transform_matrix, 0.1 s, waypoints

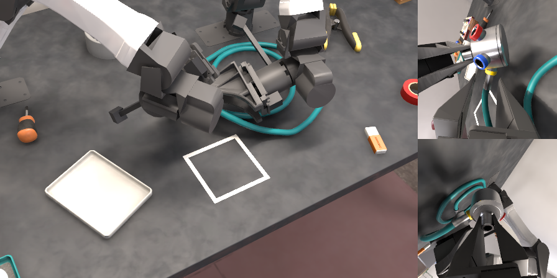R 261 56 106, -61 69 -39, -75 -34 57, 19. L 284 100 79, -8 -93 -35, -26 36 -90, 40. Camera 913 -264 800, -55 33 -77, 45 89 6
right matrix: -0.262 -0.749 -0.608 0.261 -0.636 -0.340 0.693 0.056 -0.726 0.568 -0.387 0.106; gripper: 0.019
left matrix: -0.962 -0.260 -0.085 0.284 -0.014 0.358 -0.933 0.100 0.273 -0.897 -0.348 0.079; gripper: 0.040

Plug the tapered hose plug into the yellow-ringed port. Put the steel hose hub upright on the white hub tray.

right matrix: -0.266 -0.744 -0.613 0.261 -0.633 -0.345 0.693 0.055 -0.727 0.573 -0.379 0.107; gripper: 0.009
left matrix: -0.965 -0.247 -0.083 0.288 -0.011 0.356 -0.934 0.115 0.260 -0.901 -0.346 0.088
